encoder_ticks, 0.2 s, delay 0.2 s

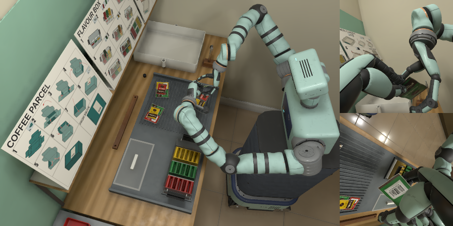R joints 131 76 -95 117 122 -58 -58, 530 -116 282, 78 -1 -63, -40 77 -50, 55, tips 12 5 105, 18 73 105, 4 73 105. L joints 82 19 -20 68 139 -87 8, 538 -86 315, -50 -63 -59, -29 76 -58, 0, tips 12 -31 105, 18 -42 105, 3 -43 105. Torso joints 152. Base. Camera 655 699 1343, 1 -52 -85, -100 -7 2
3537,2909,966,3383,3439,1390,1391,55,12,5,105,18,73,105,4,73,105,2986,2268,1823,2822,3626,1060,2134,0,12,-31,105,18,-42,105,3,-43,105,152,0,0,2048

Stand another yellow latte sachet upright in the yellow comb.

3517,2966,958,3449,3407,1407,1408,55,12,6,104,17,73,105,4,73,105,3015,2340,1836,2795,3659,1016,2178,0,14,-41,101,18,-40,104,4,-41,105,152,0,0,2048
